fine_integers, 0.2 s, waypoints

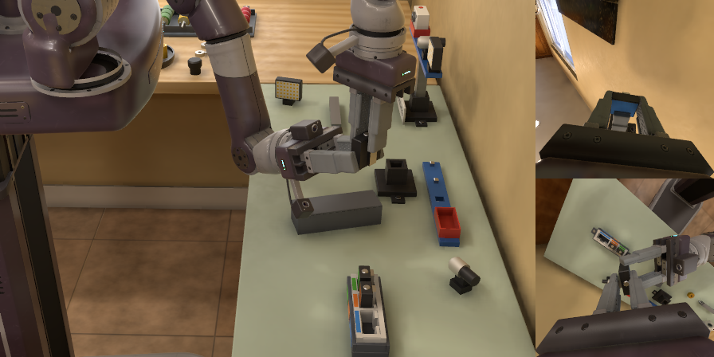R 437 -253 271, -2 -1 -100, -65 76 0, 20. L 431 -246 240, 61 -71 35, 76 65 0, 43. Base. Camera 252 -1147 772, 5 85 -53, 100 -6 -1
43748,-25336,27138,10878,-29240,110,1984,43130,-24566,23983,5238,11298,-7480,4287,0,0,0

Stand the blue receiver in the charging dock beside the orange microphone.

43706,-25282,27156,10875,-29246,83,0,43238,-24671,23972,5253,11322,-7472,6387,9,2,0
